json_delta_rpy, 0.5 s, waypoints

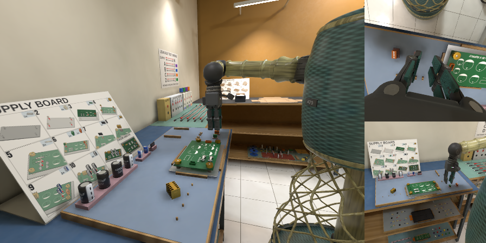R 536 -102 91, -2 7 -100, 37 93 6, 28. Base. Camera 627 648 300, 7 -97 -24, -100 -6 -5

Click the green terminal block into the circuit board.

{"arm": {"position": {"x": -3.8, "y": -22.6, "z": -20.9}, "rotation": {"roll": -4.2, "pitch": -0.9, "yaw": 7.1}}}
